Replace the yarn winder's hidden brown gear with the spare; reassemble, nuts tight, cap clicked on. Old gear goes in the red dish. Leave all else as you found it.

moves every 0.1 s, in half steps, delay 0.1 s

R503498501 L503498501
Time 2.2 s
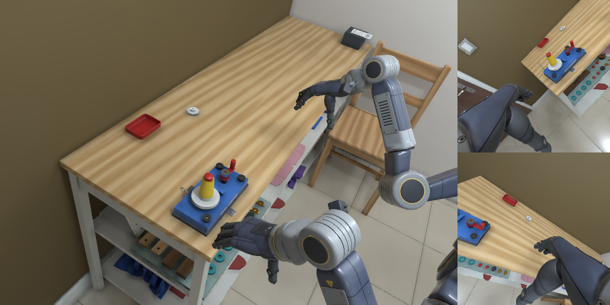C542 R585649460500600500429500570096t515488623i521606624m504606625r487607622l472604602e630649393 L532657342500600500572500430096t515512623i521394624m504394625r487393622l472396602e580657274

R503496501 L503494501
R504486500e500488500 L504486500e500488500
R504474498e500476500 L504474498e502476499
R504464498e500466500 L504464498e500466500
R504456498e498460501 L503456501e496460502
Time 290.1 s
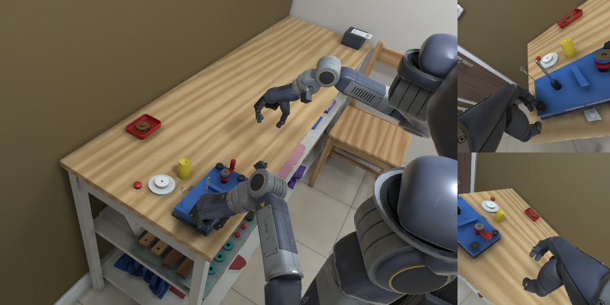C542 R556665469500600500407500537045t515517624i524577625m506577625r490540566l478539559e656632447 L516696393500600500596500472032t513474624i523424626m506431625r490460566l478461560e545660309

L504498555i501509499
L465498541
L449496502i501500500m500504499
L467498464i500499500m500501500e510506467
L479498446
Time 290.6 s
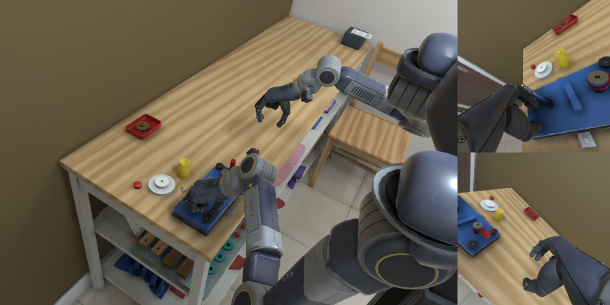C542 R557665470500600500407500538045t515517624i524577625m506577625r490540566l478539559e656632447 L510695399501600500596500471028t520475624i524432625m506432625r490460566l478461560e538658313

L479500441t495500500
L500502463t486500501
L529506496
L530510509t477499501
L517512504t482503500
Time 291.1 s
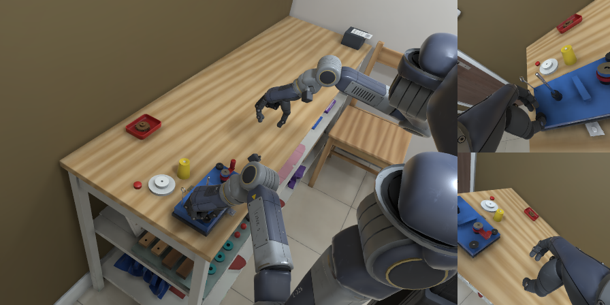C542 R557665470500600500407500537045t515517624i524577625m506577625r490540566l478539559e656632448 L512694395500600501596500471021t520468623i524432625m506432625r490460566l478461560e543660309

Lt484507500
Lt488509500
Lt498504500
Lt507501501
Lt509499501
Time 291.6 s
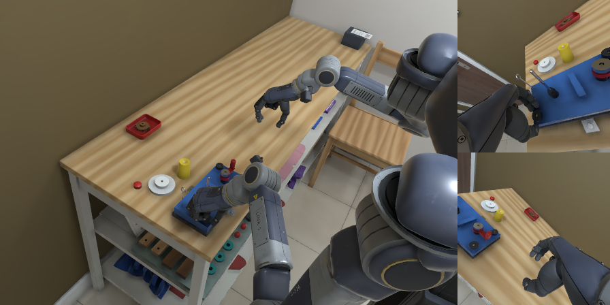C542 R557665470500600500407500537045t515517624i524577625m506577625r490540566l478539559e656632447 L513695395500600500596500471030t507476624i524432625m506432625r490460566l478461560e543660309

L503500501t507498500
Lt504499500
hold
hold
L500502496505500507500t500495500i500505500m500505500
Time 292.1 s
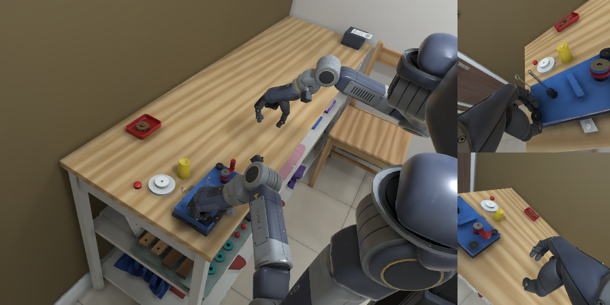C542 R557665470500600500407500537045t515517624i524577625m506577625r490540566l478539559e656632447 L513696396500600500596500471028t515475624i524432625m506432625r490460566l478461560e543660310

L502504495509500511500
Li500505500m500505500
L502500499t500501500i500505500m500505500
L500500500501500502500i500505500m500501500
Li500505500
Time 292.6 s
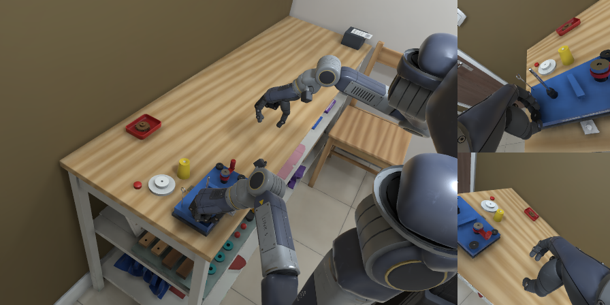C542 R557665470500600500407500537045t515517624i524577625m506577625r490540566l478539559e656632447 L513696396495600504596506471020t515473624i524440626m506437626r490460566l478461560e547661308

Li500505500m500499499
L503500497500502500500t501490498i499504499m500506498r500500499l500500499
L503500497500516500500t502483496i498507497m500510497r500500497l501500497e512502486
L502500495498532501500t501487496i499505497m500508497
L502500495498538501500t501485496i499507497m499509497r500500497
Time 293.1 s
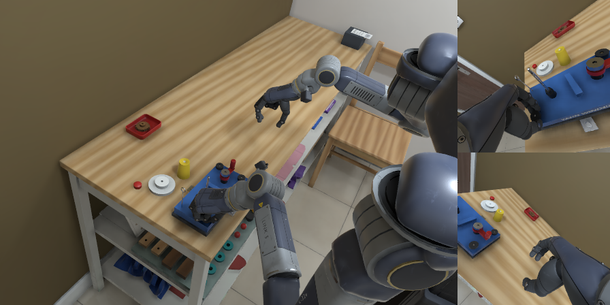C542 R557665470500600500407500537045t515517624i524577625m506577625r490540566l478539559e656632447 L513696395495600504591506459016t516470624i524441625m507438625r490460563l479460557e550661305

L503500497499538503500t500483495i498509497m499509496r500500497l501500498e525502476
L503500497499538503500t498481494i498511496m499511496l500500498
L503498497498538501500t498479492i498513495m500511495r500500497l500500498
L503500497498538501500t497477491i498515494m500512494r500500497l500500498
L503500497498538501500t495476490i497516493m500512494l500499498
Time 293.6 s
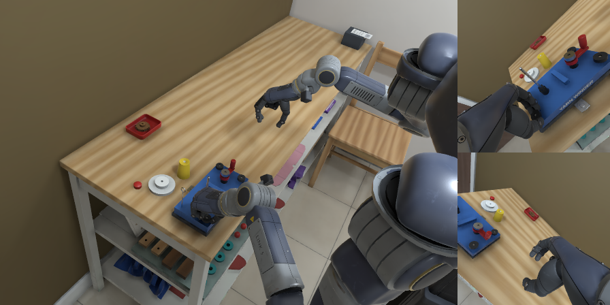C542 R557665470500600500407500537045t515517624i524577625m506577625r490540566l478539559e656632447 L513696395495600504571507430014t521469624i524440626m506440625r490460560l479460554e550660298

L503498497498538501500t493476490r500499498l500499498
L501498497499536503500i497515494r500499498l500499498
L500498496501524502500t490477491
hold
Lt487477491i496513495m501512494r500499499l500499499
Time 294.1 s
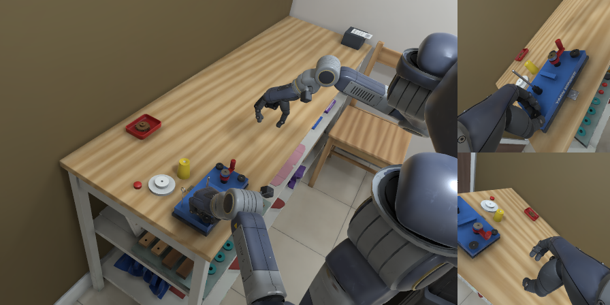C542 R557665470500600500407500537045t515517624i524577625m506577625r490540566l478539559e656632447 L514696395495600505552506415012t524467623i525441625m505440625r490459557l478459552e540657293

hold
Lt494484494i497510496m500510495
Lt496494499i500504499m500504499
Lt500501500i501500500m499500500r500501501l500501501
Lt500502500i501498500m500498500
Lt500504500i501497500m500497500
Lt499505500i500497500m500496500
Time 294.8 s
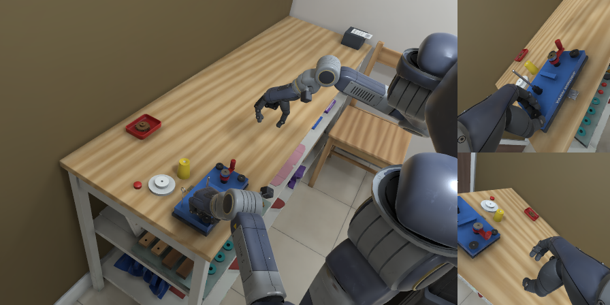C542 R557665470500600500407500537045t515517624i524577625m506577625r490540566l478539559e656632447 L514696395495600505552506415016t524469624i525438625m505438625r491460557l478459552e540656292

Lt496512501i500486500m501487500r500500503l500500502
Lt494516501i499481500m501479500r500501504l501503503
Lt493513501i499485500m501485500r500500507l501501505
Lt495508500m501493500
Lt497503500l500500503
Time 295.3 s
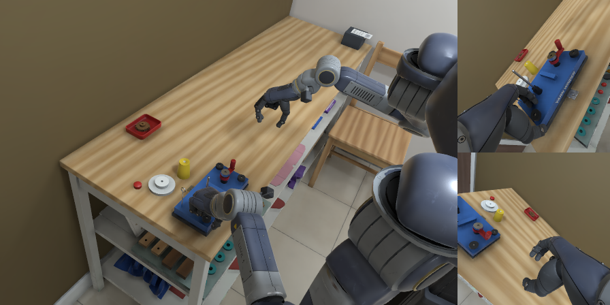C542 R557665470500600500407500537045t515517624i524577625m506577625r490540566l478539559e656632447 L514696395495600505551507414052t518486625i525419626m506418625r491460563l479461556e540656292

Li499500500r500500502l500500502
Lt499501500l500500502
hold
L502496499
L500476500
L498450501e476494510
